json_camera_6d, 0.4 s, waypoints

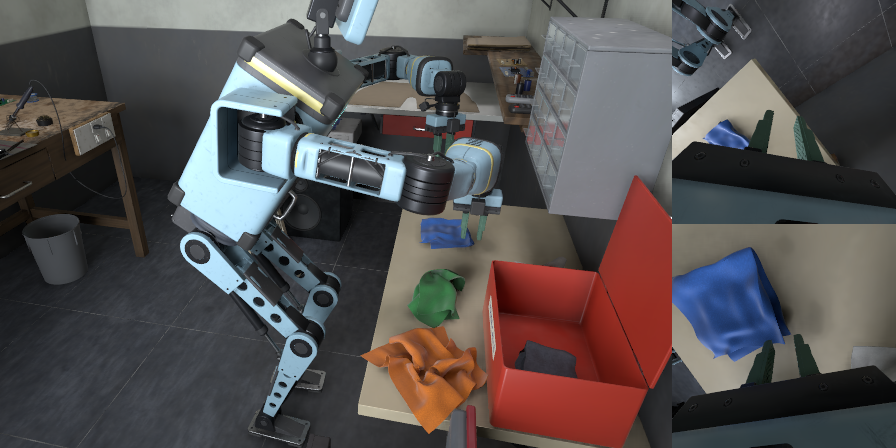R 345 25 1252, 0 87 50, 98 11 -17, 28. L 319 -207 1474, -1 92 39, 89 -17 43, 30. Base. Camera 672, 0 -87 -49
{"right": {"position": [0.345, 0.025, 1.252], "rotation": [0.203, -0.488, 0.849, 0.979, 0.105, -0.173], "gripper": 0.028}, "left": {"position": [0.319, -0.207, 1.474], "rotation": [-0.459, -0.354, 0.815, 0.888, -0.169, 0.428], "gripper": 0.030}, "base": [0.000, 0.000, 0.000]}

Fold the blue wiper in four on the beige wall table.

{"right": {"position": [0.337, 0.000, 1.240], "rotation": [0.402, -0.454, 0.795, 0.915, 0.208, -0.344], "gripper": 0.028}, "left": {"position": [0.319, -0.207, 1.474], "rotation": [-0.459, -0.354, 0.815, 0.888, -0.169, 0.428], "gripper": 0.030}, "base": [0.000, 0.000, 0.000]}
